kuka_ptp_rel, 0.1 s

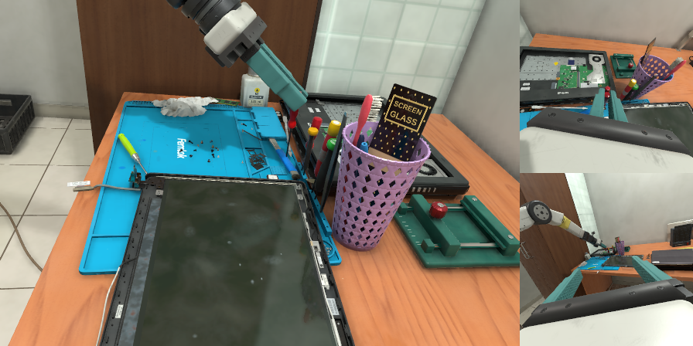R joints 18 40 1 123 87 77 14, 562 -24 256, 30 95 -7, 95 -30 1, 110. L joints 35 61 -17 60 83 16 -83, 761 712 130, 68 37 -63, 49 -87 1, 11. Camera 1041 243 343, -48 69 -54, 77 62 12

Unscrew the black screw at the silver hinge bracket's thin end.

L: PTP_REL {A1 0.19, A2 0.65, A3 -0.17, A4 -1.49, A5 -1.58, A6 2.64, A7 0.02}
L: GRIP(0.0)
